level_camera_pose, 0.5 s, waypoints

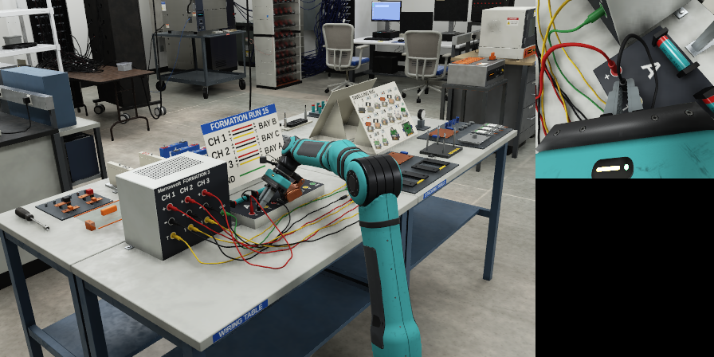R -58 734 1708, -59 75 -29, -44 0 90, 11. Camera 795, -2 35 94, 100 5 0
R486683677441575471456500590011

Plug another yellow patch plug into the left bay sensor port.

R486683677441575471456500590026
